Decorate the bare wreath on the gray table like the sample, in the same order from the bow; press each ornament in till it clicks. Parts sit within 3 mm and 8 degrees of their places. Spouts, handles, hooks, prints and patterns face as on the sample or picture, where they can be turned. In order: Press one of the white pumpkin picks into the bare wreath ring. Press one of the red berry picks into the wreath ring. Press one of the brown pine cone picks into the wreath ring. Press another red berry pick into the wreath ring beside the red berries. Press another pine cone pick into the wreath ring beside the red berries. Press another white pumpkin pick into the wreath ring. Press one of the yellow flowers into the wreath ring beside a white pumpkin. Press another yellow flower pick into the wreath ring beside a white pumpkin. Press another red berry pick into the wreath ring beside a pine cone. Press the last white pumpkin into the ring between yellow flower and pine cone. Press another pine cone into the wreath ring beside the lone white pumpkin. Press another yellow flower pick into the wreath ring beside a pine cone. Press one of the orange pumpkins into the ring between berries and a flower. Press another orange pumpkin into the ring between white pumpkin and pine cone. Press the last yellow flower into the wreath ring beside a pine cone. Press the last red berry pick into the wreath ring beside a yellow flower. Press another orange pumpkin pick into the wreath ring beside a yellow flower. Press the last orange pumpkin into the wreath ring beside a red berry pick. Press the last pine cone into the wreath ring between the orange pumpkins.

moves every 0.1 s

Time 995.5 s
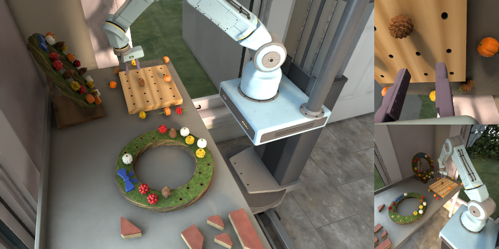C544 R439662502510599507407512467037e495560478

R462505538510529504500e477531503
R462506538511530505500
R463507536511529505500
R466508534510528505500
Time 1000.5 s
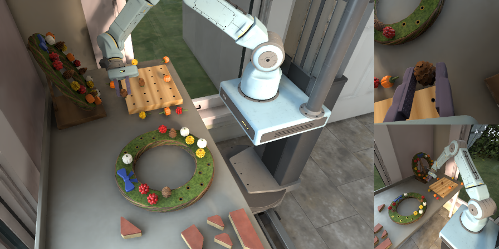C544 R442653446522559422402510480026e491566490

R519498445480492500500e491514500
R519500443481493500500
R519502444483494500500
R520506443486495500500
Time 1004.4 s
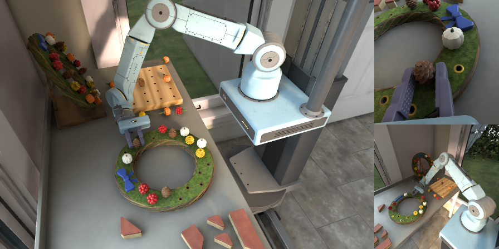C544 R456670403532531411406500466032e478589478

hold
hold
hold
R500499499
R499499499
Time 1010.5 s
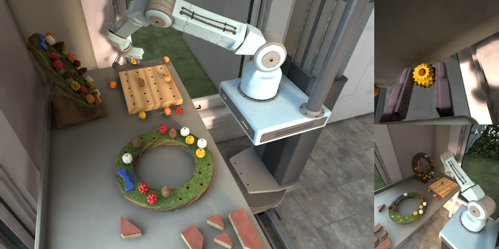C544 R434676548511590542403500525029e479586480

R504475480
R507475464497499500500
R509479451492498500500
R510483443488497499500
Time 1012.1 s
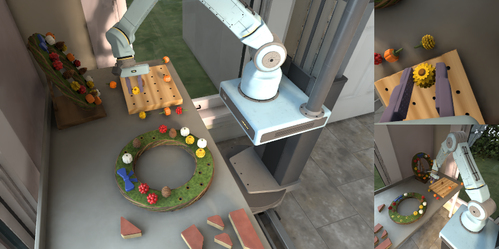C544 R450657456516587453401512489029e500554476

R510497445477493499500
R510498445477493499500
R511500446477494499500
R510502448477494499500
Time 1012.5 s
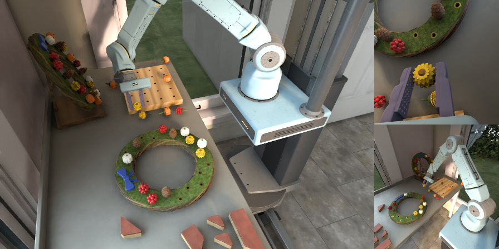C544 R454656432523567429403507475029e496559479

R510504449477494498500
R508509456480494499500
R506512466484496499500
R503511481490498499500
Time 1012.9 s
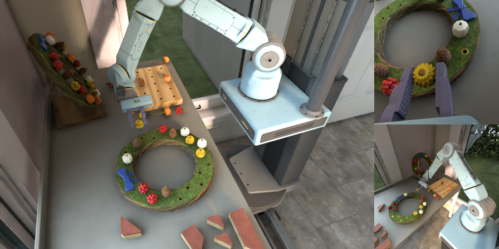C544 R458660414530545416406501467029e487570480

R501509492e491514505
R500505498499500500500e496506504
hold
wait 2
R501501501
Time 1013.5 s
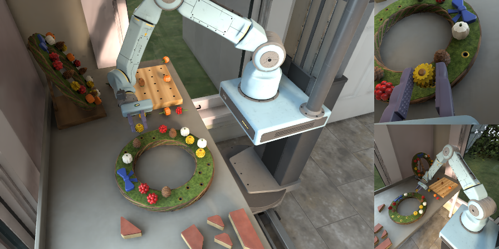C544 R458662413530544415406500467029e485574481

R502503501
R502505501
R501506501
R500506501
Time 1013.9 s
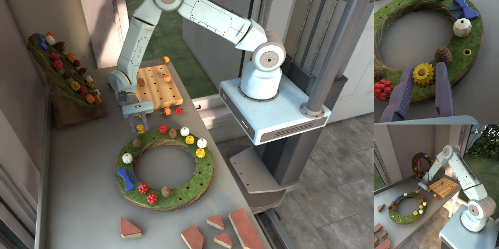C544 R458664414530544415406500467029e484575481

R500506500
R500506500
R500506500
R500506500
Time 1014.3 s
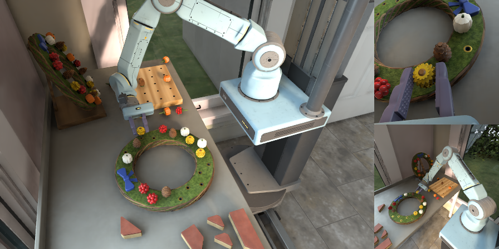C544 R458666414530544415406500467029e483577481

R500506500
R500506500
R500505500
R500505500
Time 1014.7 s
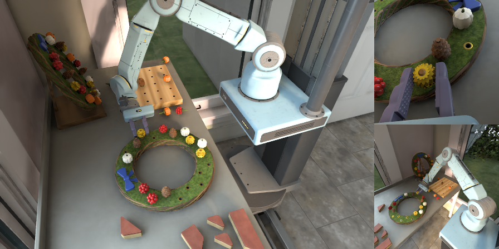C544 R459669414530544415406500467029e482579481

R500506500
R500506500
R499505500
R499507500
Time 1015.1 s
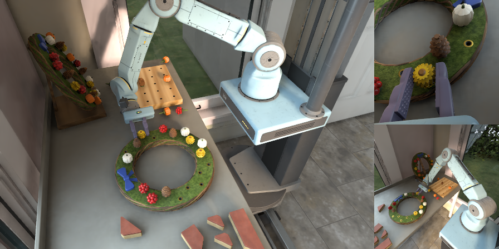C544 R459670414530544415406500467030e482580481

R499510500
R499501500500500500500
hold
hold
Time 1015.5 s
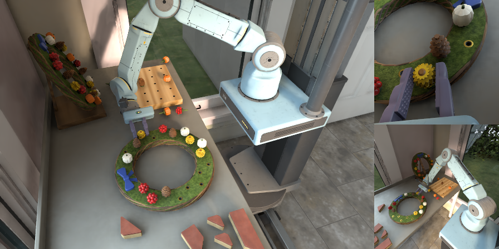C544 R458670414530543415406500467030e482580481

hold
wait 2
R500501500501500500510
R500501500501500501507
hold
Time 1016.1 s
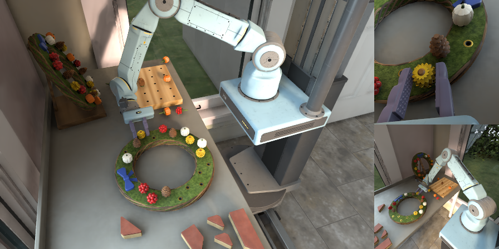C544 R458671414530544415406500467036e482580481

hold
hold
R500499500
R499498500
R498496500500500500503
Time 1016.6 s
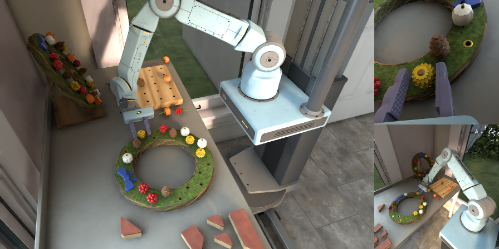C544 R458670414530544415406500467037e482580481

R498494500500500500503
R501488505501499501500
R504480514503496503500
R506478529506493506500
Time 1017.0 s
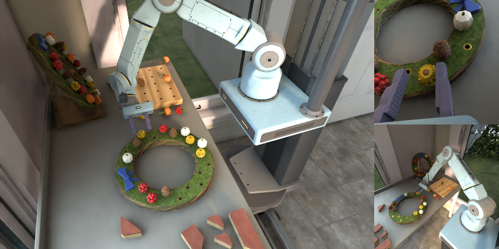C544 R458665416531546417407498464040e485575482

R509482543509489508500
R511488551511487510500
R511492555512486511500
R511494555513486511500
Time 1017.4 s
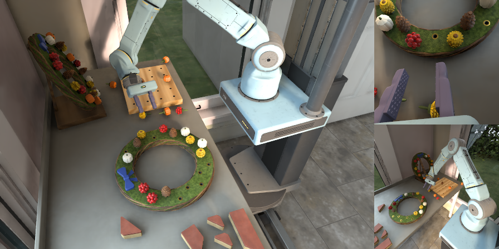C544 R463659437537563431415492448040e493562486

R511496556513486511500
R511497557513486511500
R510498558513486511500
R510499556512486511500
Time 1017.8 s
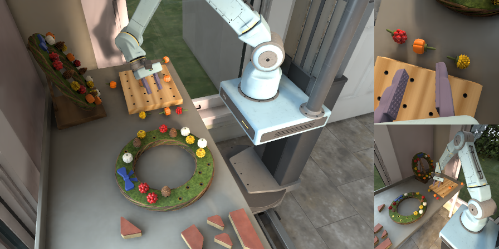C544 R468657462537580453429491430040e501553490

R511500557512486512500
R510502557513486512500
R510504556513486511500
R509507551512487510500
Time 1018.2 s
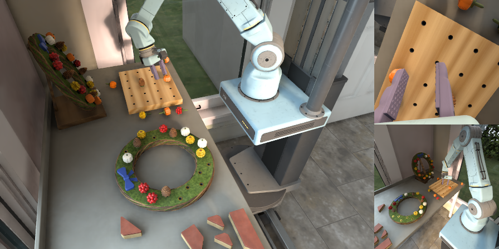C544 R472657483530591473444494417040e509546492

R508509543510489508500
R506510529507492506500
R503510515
R501506505501499501500
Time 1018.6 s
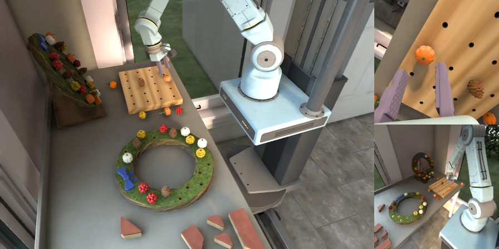C544 R475661499523597488457499410040e511545494

R500503501
hold
hold
R500502499
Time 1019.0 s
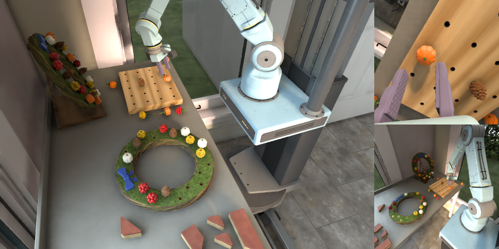C544 R475662500523597489457499410040e510546495

R501508498501500500500
R503515497501500499500
R504518497
R504517498
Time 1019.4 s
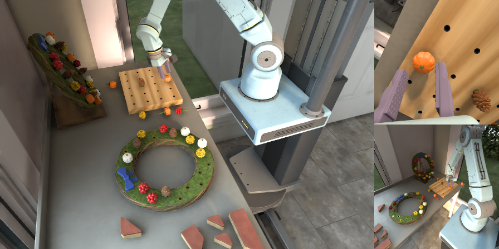C544 R476667499523597489457500410040e507548494

R504514499
R503510499
R502505500
R501502502
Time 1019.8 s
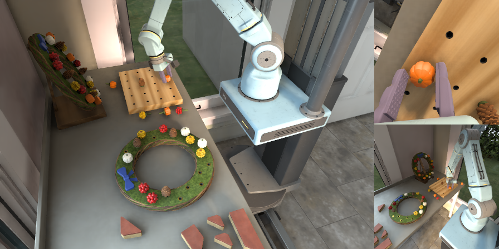C544 R478672498523597489457500410040e505551495

hold
hold
R500500500500500500460
hold
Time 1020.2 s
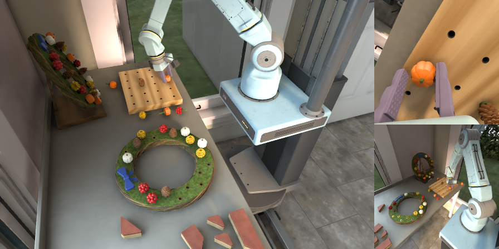C544 R478672499523597489457500410040e505551495

hold
hold
hold
hold
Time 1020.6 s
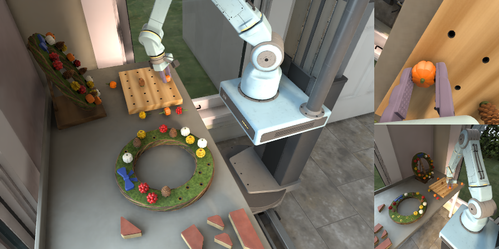C544 R478672499523597489457500410030e505551495

hold
hold
R500495500
R500489500
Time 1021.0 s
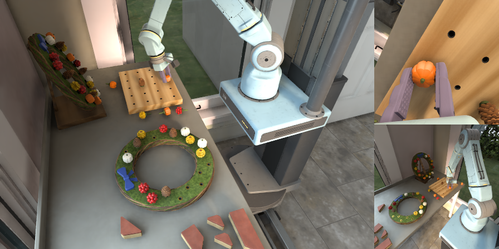C544 R478672499523597489457500410030e505550495

R500477500
R500466496500499500500
R499466478500497500500
R498473457500494500500
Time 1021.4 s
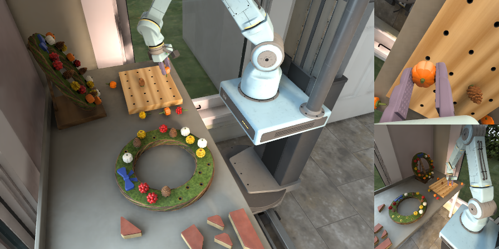C544 R478660497523597490458500409030e513543491

R497483445500492500500
R497490441500491500500
R496495440500491499500
R497497439500491499500
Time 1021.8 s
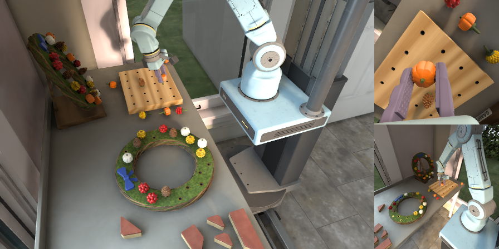C544 R476653470525597493471501404030e515541478

R497499438500491500500e495505475
R496501439499491501500e493507475
R496503439499491500500
R497505439500492500500
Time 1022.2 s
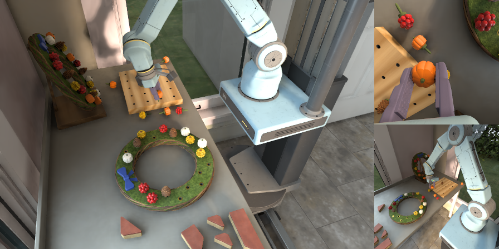C544 R474653443526597497485500401030e512544466

R497508441500492500500
R497511442500491500500
R497515451500493500500
R498518462499495500500
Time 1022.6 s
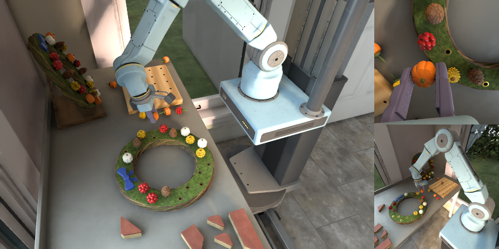C544 R472658418526597500497501400030e507551452

R499515479499497500500
R499510492
R500505499
hold
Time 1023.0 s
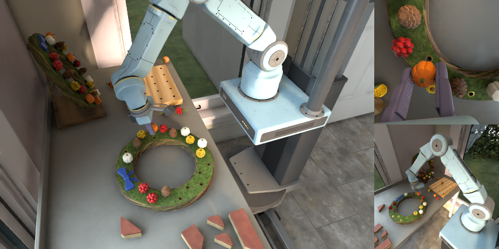C544 R472663413526597500499500400030e505556448

hold
hold
hold
R500502501
R500504501
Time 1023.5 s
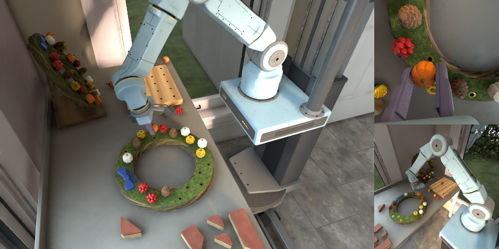C544 R472664413526597500499500400030e505556448

R500505501
R500505500
R500506500
R500506500
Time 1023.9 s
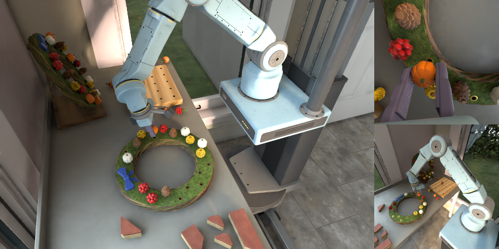C544 R472666413526597500499500400030e504557447

R500506500
R500506500
R500506500
R500506500
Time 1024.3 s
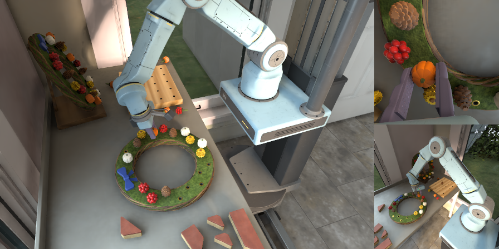C544 R472669413526597500499500400029e503558447

R500505500
R500505500
R500506500
R500506500
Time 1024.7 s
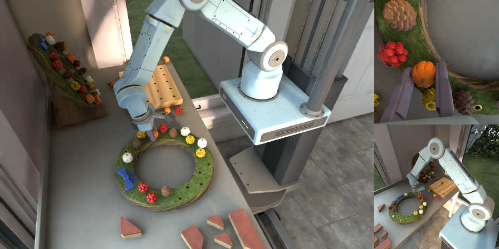C544 R472671413526597500499500400030e502560446

R500505500
R500507500
R500509500
R500512500
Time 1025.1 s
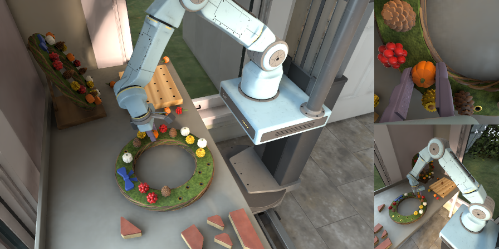C544 R472671413526597500499500400030e501560446

R499501500
hold
R500501500
hold
hold
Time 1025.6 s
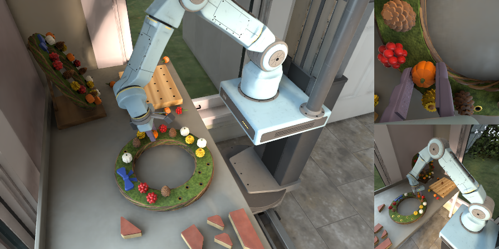C544 R472671413526597500499500400030e501560446

hold
R501501500500500500510
R501501500500500500507
hold
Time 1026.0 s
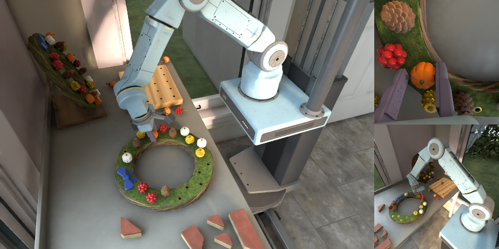C544 R472672413526597500499500400037e501560446

hold
R500499500
R500499499
R500497498
R500494498
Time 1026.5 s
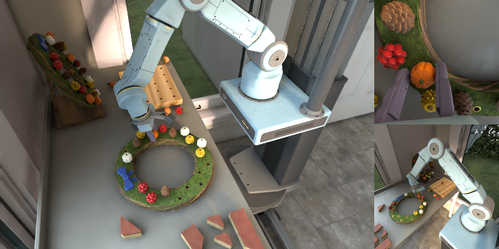C544 R472671413526597500499500400037e502560446

R500488501500500500503
R500478504500499501503
R501474514499498503503
R503480533497495507500
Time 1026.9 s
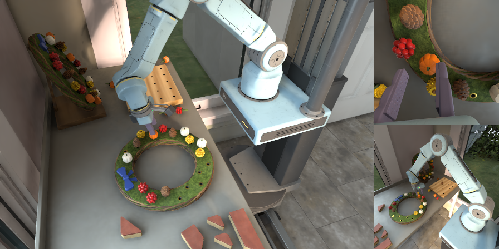C544 R472664414525597500500500400040e506554449

R504488550495492510500
R504493557494492511500
R504496557495492511500
R504499557495491511500
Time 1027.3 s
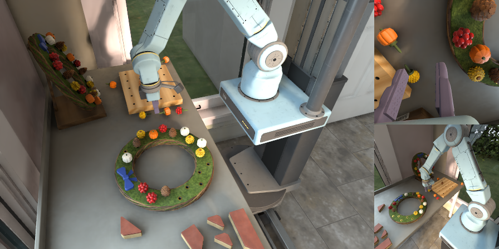C544 R474659438508600494513493401040e513543465

R505499555495491511500
R504500553495492510500
R504500549496493510500
R503501546496493510500
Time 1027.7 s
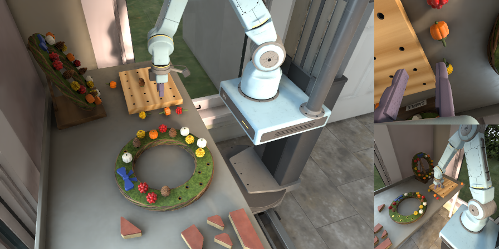C544 R476659461493599487527490404040e519538483

R504501544496493509500e510497542
R503501542496494508500e510499541
R503501540496494508500e511502542
R502501538496494508500e513504544
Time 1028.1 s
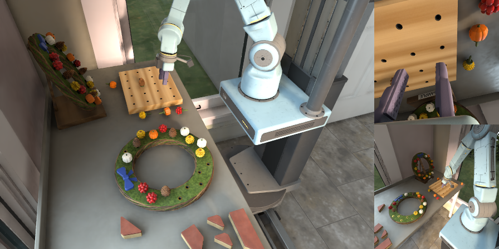C544 R478659480482596480538488408040e523538501

R503502538496494507500e515507547
R503502538496494507500e518509549
R502502538496494508500e521511549
R503502540496494509500e524514551
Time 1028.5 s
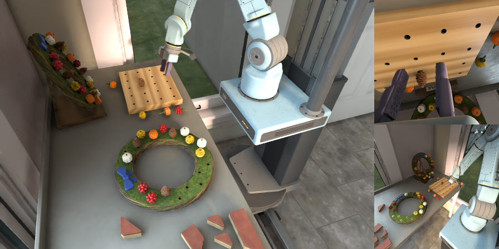C544 R479660494475593474546488412040e531541521

R503503544496493509500e529517553
R503503547495493510500e532521551
R503504551495492511500e537526553
R504505555495491512500e541532553
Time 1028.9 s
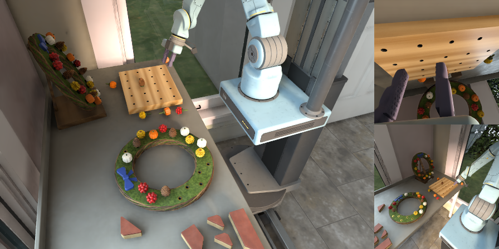C544 R481661517464586464558490419040e545550544

R504506555494491512500
R503507555494491512500
R503508555495491511500
R503510552495492511500
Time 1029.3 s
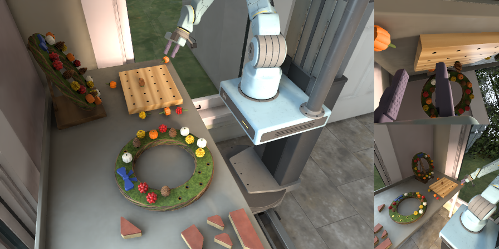C544 R482664538456576453568495427040e562567563

R502512543495493510500
R500514533496495508500
R498512517498497504500
R498508505
